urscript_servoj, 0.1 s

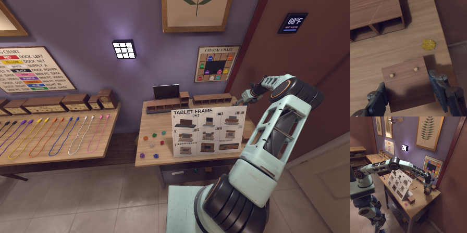R joints 41 63 19 57 -4 46 -41, 678 -341 86, 34 5 -94, 16 -99 0, 65. Torso joints 422. Base. Camera -1 137 706, 67 2 -74, 3 -100 0
servoj([0.7223, 1.0990, 0.3263, 0.9963, -0.0710, 0.8050, -0.7241])
rq_move(135)
set_torso([0.422])
set_base([0.000, 0.000, 0.0000])

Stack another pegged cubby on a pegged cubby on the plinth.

servoj([0.6975, 0.9757, 0.3491, 1.1865, -0.1006, 0.7345, -0.6302])
rq_move(150)
set_base([0.000, 0.000, -0.0001])
